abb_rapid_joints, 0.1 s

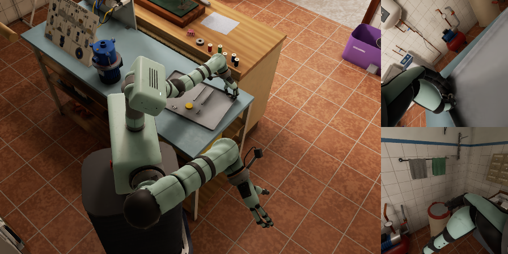R joints 24 147 7 130 -118 105 -50, 369 -392 480, 68 -20 -71, -26 -96 2, 81, tips 13 -10 103, 18 89 104, 3 90 105. L joints 38 34 27 50 82 -103 -43, 538 461 22, 0 0 -100, -69 73 0, 20, tips 13 -23 104, 20 -56 105, 5 -55 105. Torso joints 271. Base. Camera 49 -797 1438, 13 60 -79, 98 -20 1
T_ROB_R: MoveAbsJ [23.9,146.6,6.6,129.8,-118.5,104.8,-50.1], vmax, fine, tool0;
T_ROB_R: g_MoveTo 80.6;
T_ROB_R: Set_thumb [12.6,-10.3,103.3];
T_ROB_R: Set_index [17.8,89.0,104.3];
T_ROB_R: Set_middle [3.4,89.7,105.3];
T_ROB_L: MoveAbsJ [38.5,33.9,26.6,49.9,81.5,-103.4,-43.3], vmax, fine, tool0;
T_ROB_L: g_MoveTo 19.8;
T_ROB_L: Set_thumb [12.8,-23.0,104.0];
T_ROB_L: Set_index [19.9,-55.7,104.7];
T_ROB_L: Set_middle [5.3,-55.1,104.7];
Set_torso [270.6];
Set_base [0.0,0.0,0.0];

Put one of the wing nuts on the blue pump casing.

T_ROB_L: MoveAbsJ [37.8,33.6,26.6,51.3,81.8,-103.8,-42.5], vmax, fine, tool0;
T_ROB_L: g_MoveTo 16.8;
T_ROB_L: Set_thumb [12.8,-26.0,104.0];
T_ROB_L: Set_index [19.9,-54.7,104.7];
T_ROB_L: Set_middle [5.4,-53.1,104.7];
Set_base [0.1,0.0,0.0];
